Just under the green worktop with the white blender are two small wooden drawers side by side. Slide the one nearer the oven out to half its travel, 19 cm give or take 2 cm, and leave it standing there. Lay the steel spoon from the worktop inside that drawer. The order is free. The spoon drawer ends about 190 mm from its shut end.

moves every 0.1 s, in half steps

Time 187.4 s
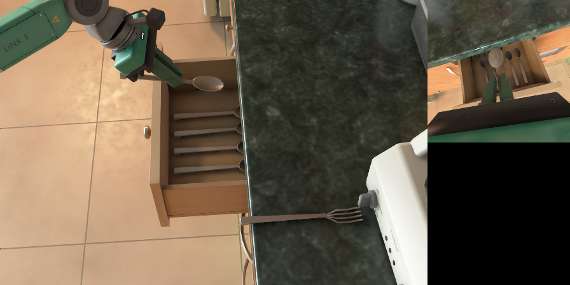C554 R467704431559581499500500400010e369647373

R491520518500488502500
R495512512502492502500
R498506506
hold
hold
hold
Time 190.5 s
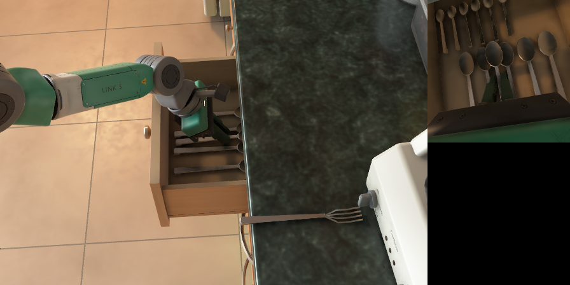C554 R487754435550587502504500400010e403656386

R500500500
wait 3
R500500500500500500510
R500500500500500500505
hold
R500490500
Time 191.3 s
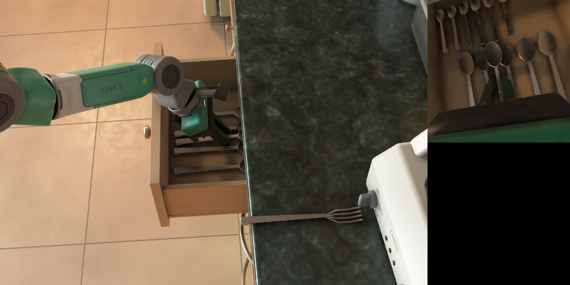C554 R487754435550587502504500400015e403656386

R500474500500500500506
R498450500
R496426500500500500508
R490408499
R486394499500500500517
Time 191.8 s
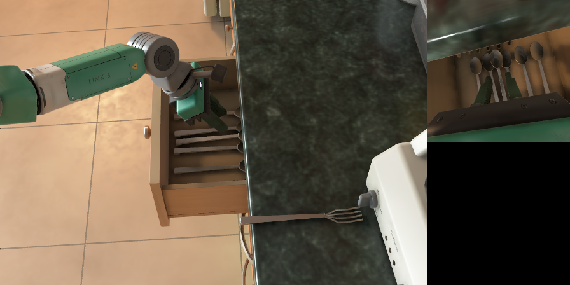C554 R486738435550587502504500400039e396656383

R476390499500500496500
R464390498500500492518
R452394497501500486500
R446396497501500480515
R446404495501500472500
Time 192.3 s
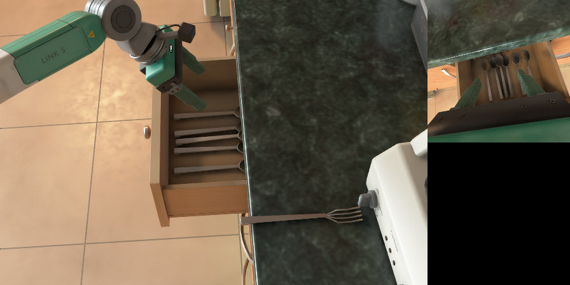C554 R476712434558581503504500400080e380652376

R448412495502500468508e424466466
R458428498502500470500e435468473
R468446500501500476500
R480464501501500482500
R486478499501500488500
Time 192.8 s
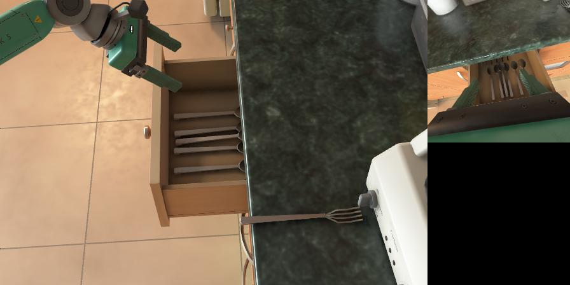C554 R467698434573568503505500400088e366645370

hold
R498496500500500498503
hold
hold
hold
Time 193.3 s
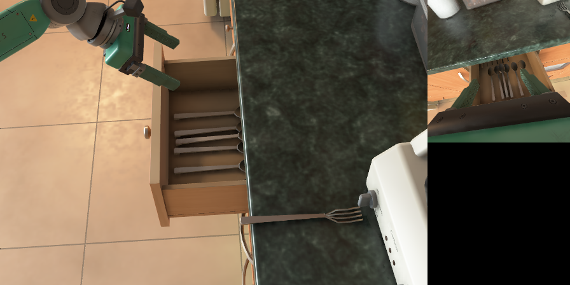C554 R467697434574567504505500400091e365645369

hold
hold
hold
hold
hold
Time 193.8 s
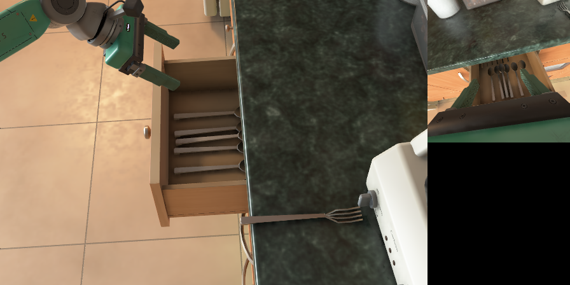C554 R467697434574567504505500400091e365645369

done
